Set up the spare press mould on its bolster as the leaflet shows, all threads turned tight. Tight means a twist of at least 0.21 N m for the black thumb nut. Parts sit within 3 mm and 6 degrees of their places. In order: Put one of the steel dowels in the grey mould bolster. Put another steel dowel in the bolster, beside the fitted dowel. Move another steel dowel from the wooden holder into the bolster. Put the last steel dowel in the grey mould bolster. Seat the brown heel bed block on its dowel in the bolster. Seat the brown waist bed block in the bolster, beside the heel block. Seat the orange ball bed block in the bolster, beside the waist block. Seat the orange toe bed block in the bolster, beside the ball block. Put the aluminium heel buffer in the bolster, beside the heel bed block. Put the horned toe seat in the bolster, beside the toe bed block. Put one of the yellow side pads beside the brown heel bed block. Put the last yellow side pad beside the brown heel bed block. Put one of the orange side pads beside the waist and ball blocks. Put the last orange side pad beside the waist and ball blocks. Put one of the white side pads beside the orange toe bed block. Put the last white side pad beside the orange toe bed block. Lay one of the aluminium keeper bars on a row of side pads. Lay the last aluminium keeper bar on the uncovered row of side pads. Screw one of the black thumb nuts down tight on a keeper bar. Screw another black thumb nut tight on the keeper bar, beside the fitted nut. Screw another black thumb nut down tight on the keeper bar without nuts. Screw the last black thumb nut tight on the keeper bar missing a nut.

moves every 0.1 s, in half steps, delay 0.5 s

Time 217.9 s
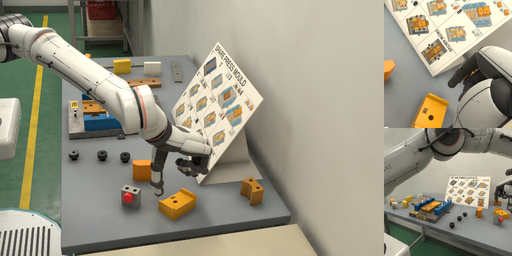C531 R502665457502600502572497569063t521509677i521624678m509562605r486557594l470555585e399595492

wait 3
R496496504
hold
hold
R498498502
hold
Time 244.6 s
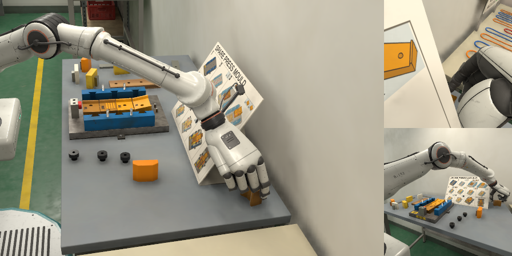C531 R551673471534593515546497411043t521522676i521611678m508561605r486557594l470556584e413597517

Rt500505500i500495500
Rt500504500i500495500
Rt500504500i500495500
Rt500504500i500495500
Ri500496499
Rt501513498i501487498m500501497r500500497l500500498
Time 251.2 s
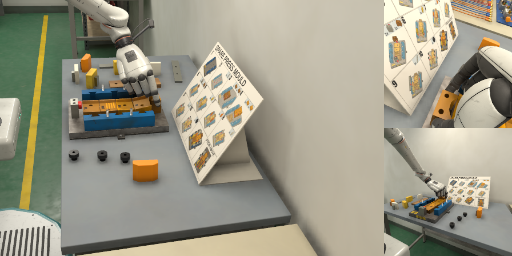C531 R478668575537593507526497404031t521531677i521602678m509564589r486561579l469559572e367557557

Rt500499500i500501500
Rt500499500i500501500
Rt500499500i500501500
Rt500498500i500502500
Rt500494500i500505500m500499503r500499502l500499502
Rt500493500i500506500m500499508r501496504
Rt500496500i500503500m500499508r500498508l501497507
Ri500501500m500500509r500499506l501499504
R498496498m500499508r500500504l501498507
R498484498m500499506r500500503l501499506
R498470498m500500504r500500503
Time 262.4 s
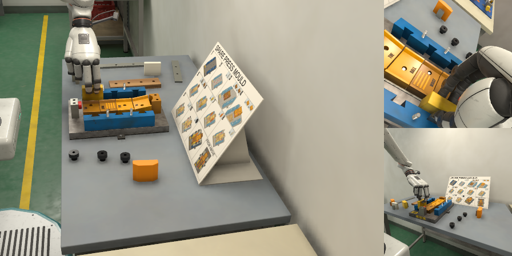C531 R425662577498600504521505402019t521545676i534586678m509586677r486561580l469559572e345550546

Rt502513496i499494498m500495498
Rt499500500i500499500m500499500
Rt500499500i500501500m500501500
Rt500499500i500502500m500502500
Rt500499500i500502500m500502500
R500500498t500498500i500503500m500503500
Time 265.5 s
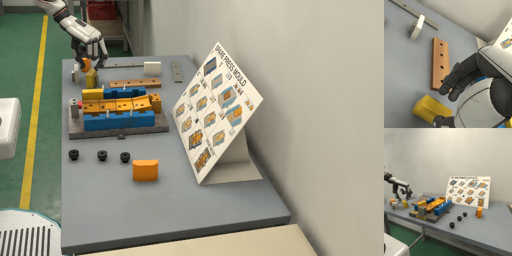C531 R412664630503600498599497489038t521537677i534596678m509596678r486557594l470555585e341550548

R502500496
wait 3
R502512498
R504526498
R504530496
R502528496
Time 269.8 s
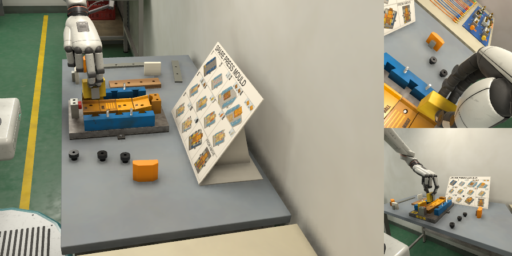C531 R431646554501600495531495405019t521546676i533587677m509587678r486561580l469560572e332550535

R500498498498502500500
hold
hold
R500500500504496500500
R500500500506492502500
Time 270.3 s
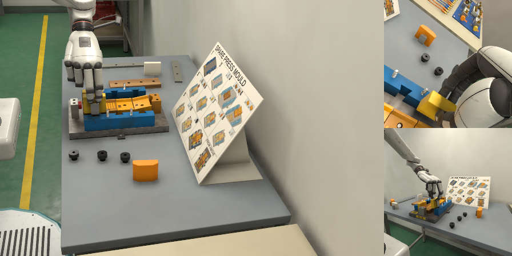C531 R432654548501600493522493403019t521546676i533587677m509587678r486561580l469560572e337550539

hold
hold
hold
hold
hold
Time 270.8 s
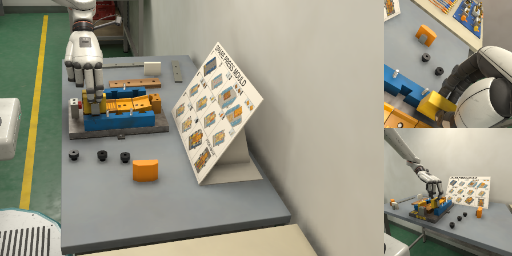C531 R432654548500600494523494403019t521546676i533587677m509587678r486561580l469560572e337550539

R498500500
hold
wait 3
R498502500502500500500
R498506500
R498510498
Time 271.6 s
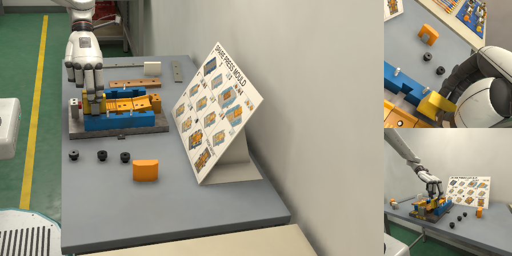C531 R432655548500600495525495403019t521546676i533587677m509587678r486561580l469560572e337550538

R500508498
hold
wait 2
R500508498
R500520496
R498524496
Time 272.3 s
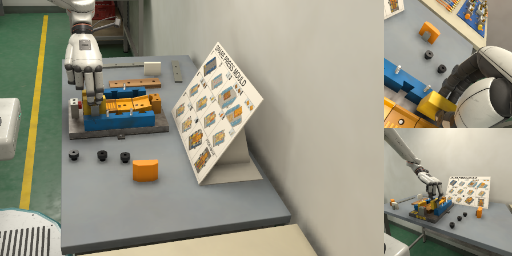C531 R432657549500600496525496403019t521546676i533587677m509587678r486561580l469560572e337550539

R498522498
R500522498
R500522498
R498512500
R498502500
hold
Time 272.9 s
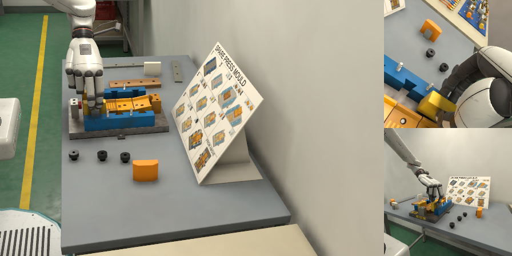C531 R432660548500600495525496403019t521546676i533587677m509587678r486561580l469560572e339550539

hold
R500500498t501512497i499494499m500494498
Rt499500500i500499500m500499500
Rt500499500i500501500m500501500
Rt500499500i500502500m500502500
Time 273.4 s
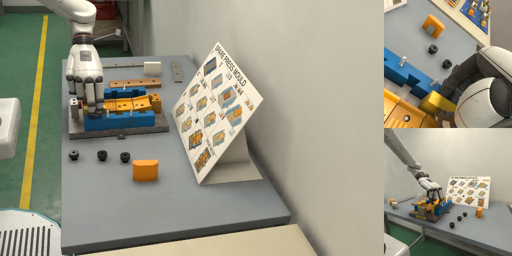C531 R432665548500600495525496403020t521546676i533587677m509587678r486561580l469560572e341550541

Rt500499500i500502500m500502500
Rt500498500i500503500m500502500
Rt500493500i500507500m500506500r500497504l501497503
Ri500506500m500506500r500498504l500498504
Rt501496500r500498509l501497508
Rr500499507l501499505
Rr500500505
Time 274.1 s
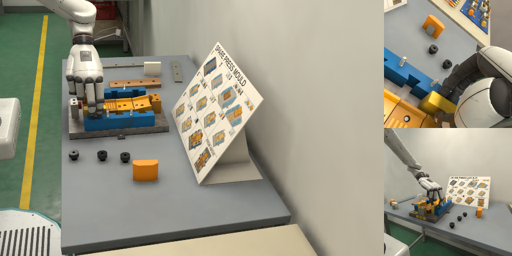C531 R432665548500600495525496403025t521543677i533590678m509590678r486561580l469560572e341550541

Rr500500503l501500502
R498486500r500500503l500500502
R498464500l500500502
R511448485r500499502l500500502
R533440458500502500500
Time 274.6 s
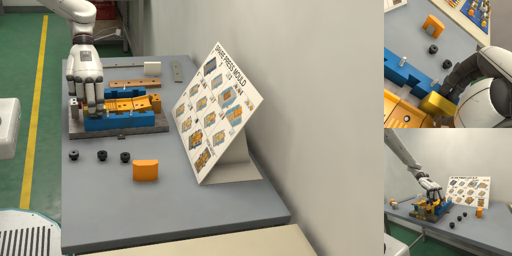C531 R432665548500600495525496403038t521537677i533596678m509596678r486558590l469556580e341550541

R553452429500504500500l501500502
R568478410500506500500
R577496399500506500500
R581502393498506498500
R579500395498506498500
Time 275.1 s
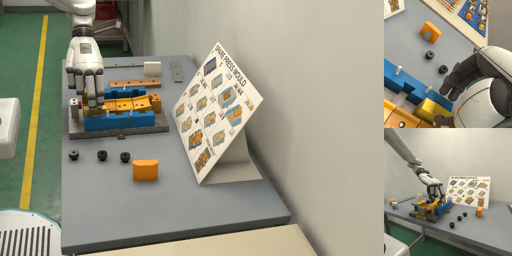C531 R435655544500600496524496403038t521537677i533596678m509596678r486557594l469556584e337550539

R579500391498506498500
R579502393498506496500
R579502393
R572514402496504496500
R561538416498506496500
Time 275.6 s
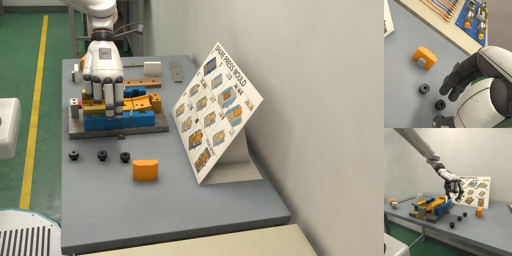C531 R455652518498600498519498402038t521537677i533596678m509596678r486557594l470556585e350551540

R544554441
R522556469
R504540492
R498518502
R498504502
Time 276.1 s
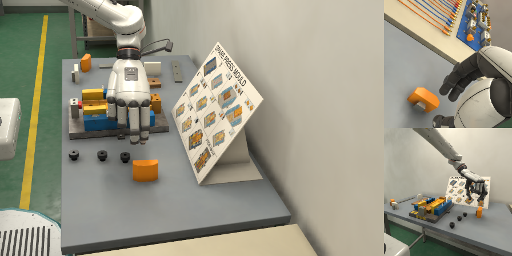C531 R475656491499600499515499401038t521537677i533596678m509596678r486557594l470556585e371556535

hold
hold
R498512498
R498526496
R498532496
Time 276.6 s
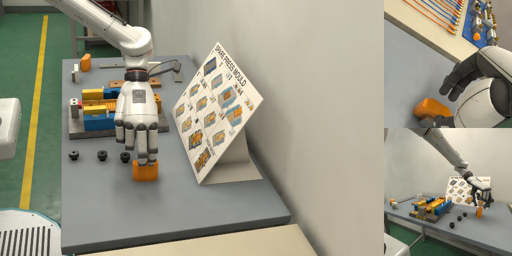C531 R479664487500600498514498401038t521537677i533596678m509596678r486557594l470556585e376559533

R498528498
R498516500
hold
hold
hold
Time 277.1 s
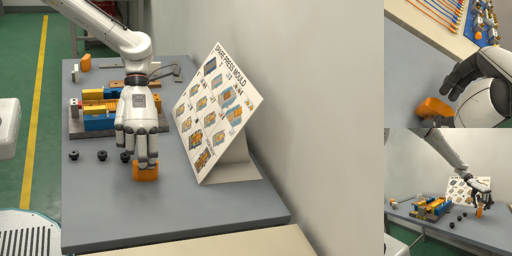C531 R479669486500600497514498401038t521537677i533596678m509596678r486557594l470556585e378560533

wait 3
R496496502
hold
R498498500
hold
Rt500505500i500496500m500495500
hold
Rt500505500i500496500m500494500
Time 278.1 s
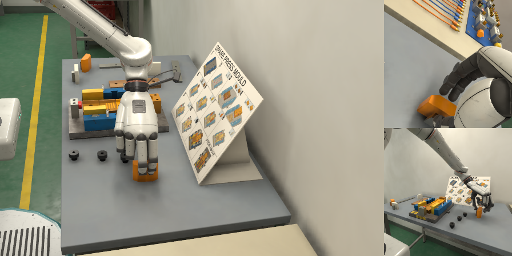C531 R479671486500600497514497401038t521537677i533596678m509596678r486557594l470556585e379560533

Rt500504500i500496500m500494500
Rt500504500i500496500m500494500
Rt500499500i500495500m500494500
Ri500495500m500499499
Ri500495500
Rt500502499i501500500m500498499
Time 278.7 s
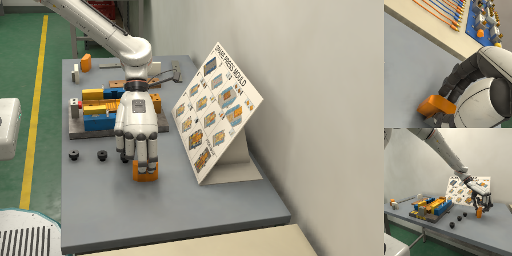C531 R479671486500600497514497401027t522542677i533592678m509590678r486557594l470556585e379560533

Rt500512497i500497498m500493498r500500498l500500498
Rt501521494i499492497m499490496r500500496l500500496
Rt502528492i498489496m499487495r500500496l501500496
R498484500t503527492r500500496l501501496
R498460500r500500496l501501497
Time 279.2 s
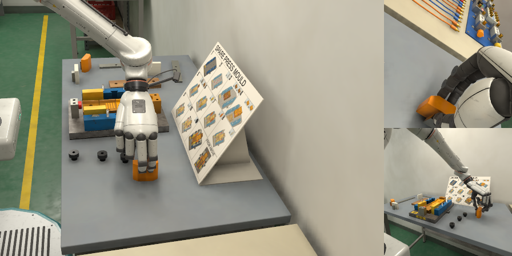C531 R479671486500600497514497401024t522541677i534586678m509586678r486557594l470556585e379560533

R498428502r500501496l501501497
R498394506r500501496l500501497
R488388529
R472404568r499501496l500501497
R459438604502496502500
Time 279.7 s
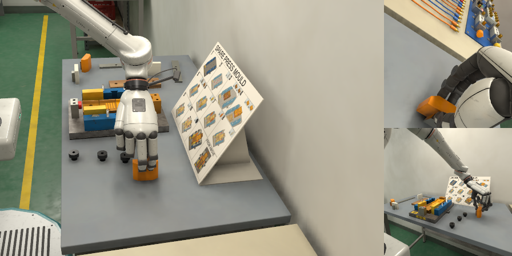C531 R479668486500600497514497401020t521543677i534584677m509584678r486557588l470557579e377560533

R454472621r500501497l500501497
R452494625504496502500r500502498
R450500629504496502500
R448500631506496504500
R448500631506496504500r499502499
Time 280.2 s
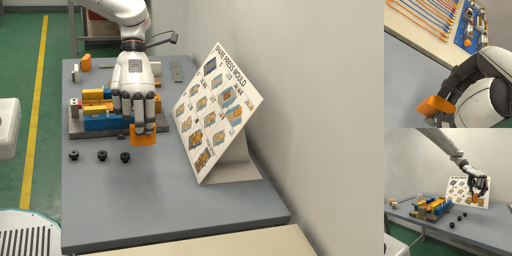C531 R474644500501600498515498401020t521543677i534584677m509584678r486558582l469559574e364554537

R450500627506496502500
R450500627506494502500
R450500629506494504500
R450500631506496504500
R452508623508496503500
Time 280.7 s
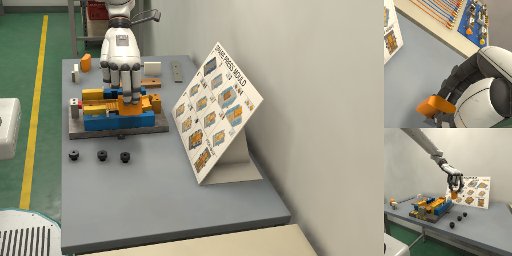C531 R460643535500600499518499402020t521543677i534584677m509584678r486560580l469559572e353551543

R457524613
R467540584506496504500
R481552541
R493542510
R498520502
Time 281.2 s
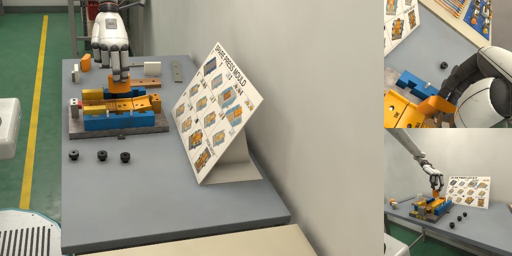C531 R447644570500600502522502403020t522543677i534584677m509584678r485561579l469559572e351551547

hold
hold
hold
hold
hold
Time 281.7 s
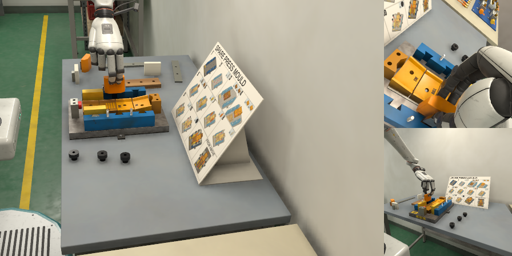C531 R443654582498600503524504403020t522543677i534584677m509584678r485561579l469559572e354552552

R498500496
hold
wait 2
R502500496498500502500t504526491i498491497m499487494
R504500494498498506500
R502500496
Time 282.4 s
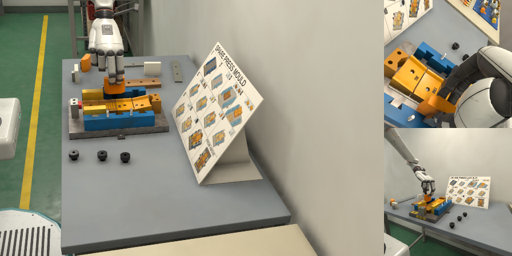C531 R443654582498600504524505403020t522543677i534584677m509584678r485561579l469559572e354552552

hold
Rt501525492i498489497
hold
hold
R498498498500494496500
R496500498502490496500
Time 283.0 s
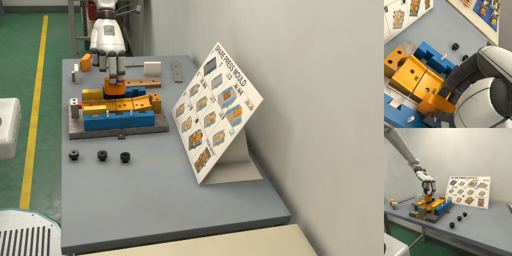C531 R443654581495600503525504403020t523544676i533585677m509584677r485561579l469559572e356553553

R496498498502492496500
R498500496
R498504498
R498510498
R498508498
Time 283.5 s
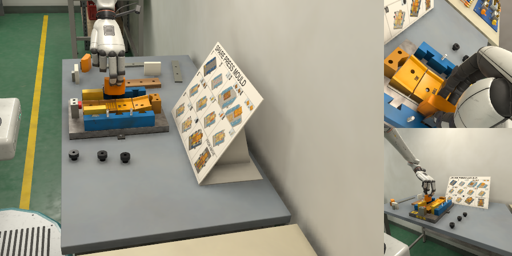C531 R443654581496600503527504404020t523544676i533585678m509584678r485561579l469559572e355553552

hold
hold
hold
R500508500
R498518502
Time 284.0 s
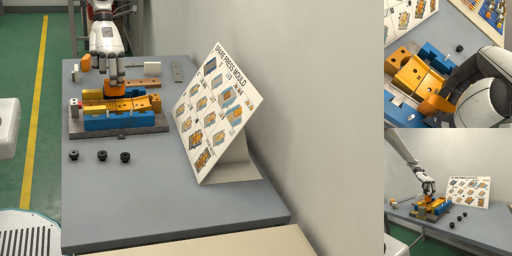C531 R443656581498600504530504405020t523544676i533585678m509584678r485561579l469559572e353552551

R498524500t500525492
R498524498
R498524498
R498520498
R498510498
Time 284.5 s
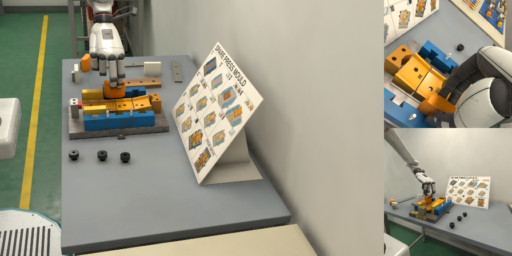C531 R443659581498600504530504405020t523544676i533585678m509584678r485561579l469559572e354552552

R500502498
hold
hold
Rt500519495i499492498m499490496
Rt500506499i500497500m500497499
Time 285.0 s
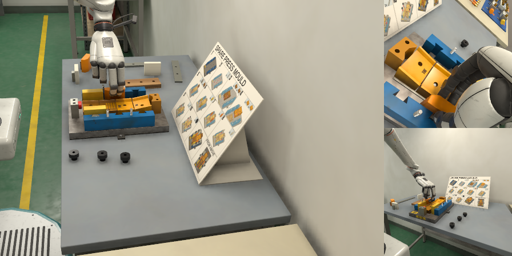C531 R443665581498600503530504405020t522544676i533585678m509584678r485561579l469559572e356553553

R498498500t500499500i500501500m500501500
Ri500501500m500501500
Rt500499499i500502499m500502499
Rt500499500i500502500m500502500
Rt500495500i500507500m500507500r500499502l500499502
Rt500494500i500508500m500509500r500500505
Rt499497500r500499506l501497507
Rm500504500r501495506l501499504
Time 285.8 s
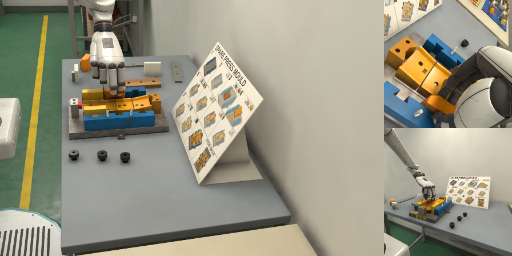C531 R443665581498600503530504405024t522541677i533587678m509586678r485561579l469559572e356553553

R498496498r500496506l501498507
R498476498r500499507l501499506
R496456504500498500500l501498504
R482452535498486500500l501500502
R463462572498472500500
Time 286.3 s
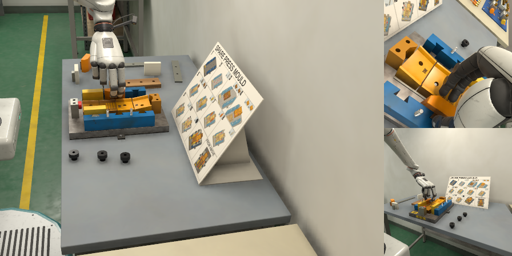C531 R443665581498600504530504405038t522536677i533595678m509595677r485560584l469557576e356553553

R450480599498462500500
R441494612498456498500
R438500618498454498500
R436502618500452500500
R439500616502454500500
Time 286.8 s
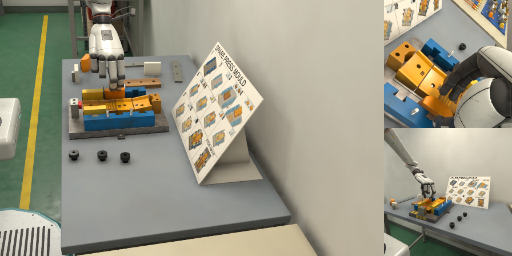C531 R440656587498600503537503407039t521536677i533596678m509597678r486557593l470555584e352552552

R436500620502452500500
R439500616502454500500
R439500616502454500500
R436500618502452498500
R437502616504452498500
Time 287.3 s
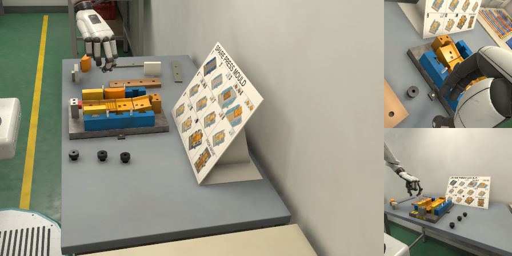C531 R424655618499600499572500430039t521536677i533596678m509597678r486557593l470555584e348552557

R441514608504456500500
R450526593504462500500
R468540558504476500500
R487544523504490500500
R498530502
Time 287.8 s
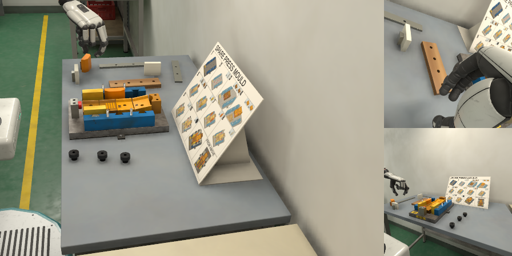C531 R408655650502600497594497467039t521536677i533596678m509597678r486557593l470555584e345555567

R500510498
hold
hold
R504512498
R506526496
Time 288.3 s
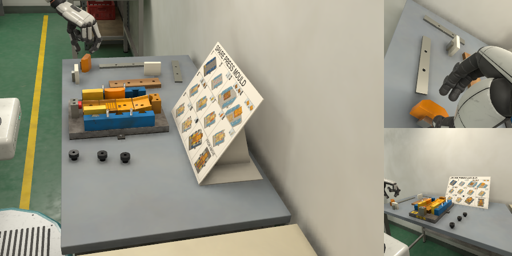C531 R399663667503600498599496489039t521536677i533596678m509597678r486557593l470555584e344558575

R504532496
R500528498
R500516498
hold
hold
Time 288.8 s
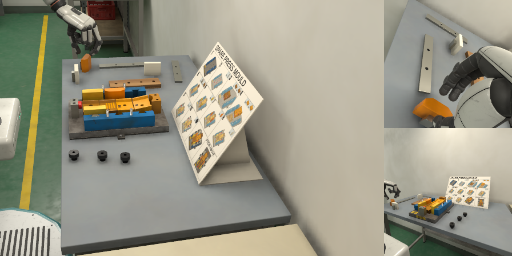C531 R400666667503600499599497490039t521536677i533596678m509597678r486557593l470555584e345558576

hold
hold
Rt500503500i500498500m500498500
Rt500506500i500496500m500496500
Ri500496500m500496500
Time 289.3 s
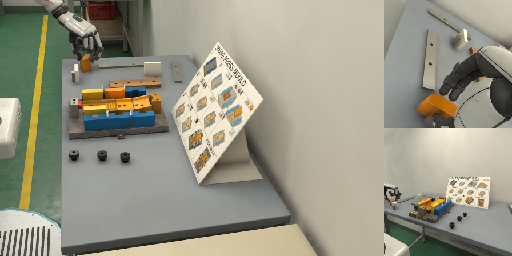C531 R400671667503600499599497489039t521536677i533596678m509597678r486557593l470555584e345559578

Rt500505500i500496500m500496500
Rt500505500i500496500m500496500
Rt500504500i500496500m500496500
Rt500499500i500496500m500496500
Rt500501499i501500500m500501500
Rt501511497i500497499m500497499r500500499l500500499
Rt502521494i499493497m500493497r500500496l500500496
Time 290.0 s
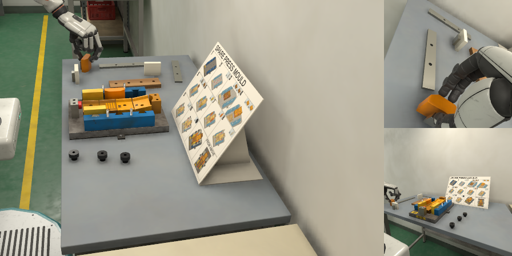C531 R400671667503600499599497489028t521542677i533591678m509592678r486557593l470555584e345559577

R498494498t502526492i498488496m499488495l501500496
R500476498t503525492r500500496l501501496
R500450498r500500496l501501496
R502416496500498500500r500501496
R505392488500494500500r500501496l500501497
